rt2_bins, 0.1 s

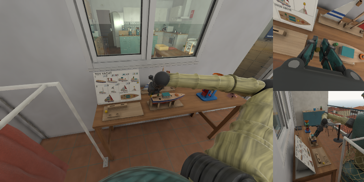R 594 -391 181, 56 -15 -81, -26 -96 0, 17. Camera 128 -39 619, 72 -35 -60, -43 -90 0

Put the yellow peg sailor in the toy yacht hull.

0 125 111 126 128 128 128 255
